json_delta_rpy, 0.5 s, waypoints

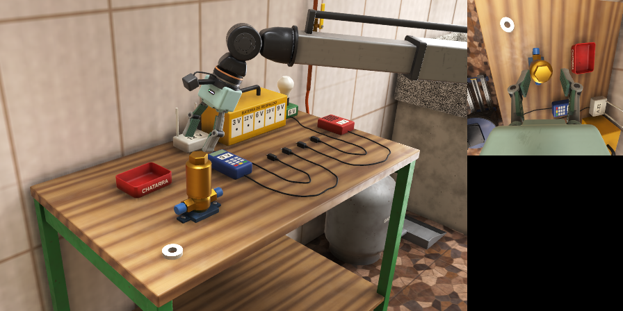R 709 766 190, 22 35 -91, 98 -3 22, 56. Camera -34 1407 602, 64 -64 -42, -70 -71 2

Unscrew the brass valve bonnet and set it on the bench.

{"arm": {"position": {"x": 3.6, "y": -1.0, "z": -37.6}, "rotation": {"roll": -20.6, "pitch": 12.3, "yaw": 25.8}}}
